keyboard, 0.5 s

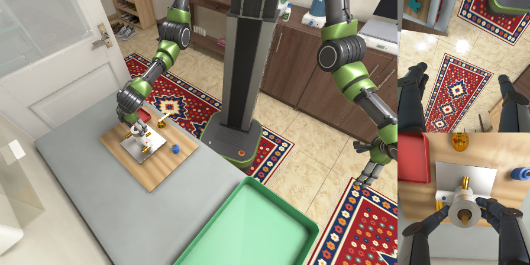R -323 698 545, 2 100 1, 86 -2 -51, 45, tips 0 -31 144, 12 29 146, -12 31 146. L 567 688 329, 0 100 0, 41 0 91, 126, tips 0 75 145, 12 -74 147, -12 -74 147. Base. Camera 828, -4 80 60, 100 5 0

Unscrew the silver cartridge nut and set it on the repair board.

R> s2 q56 x15 L> a1
